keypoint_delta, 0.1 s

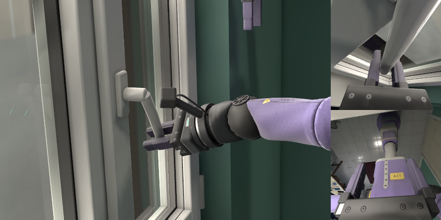R 169 104 1102, 0 100 0, 36 0 93, 68. L -32 269 881, -83 29 47, 22 -60 76, 17. Camera 1699, -1 24 97, 100 4 0

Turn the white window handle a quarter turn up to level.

R501500501 L504488512501497499510483529
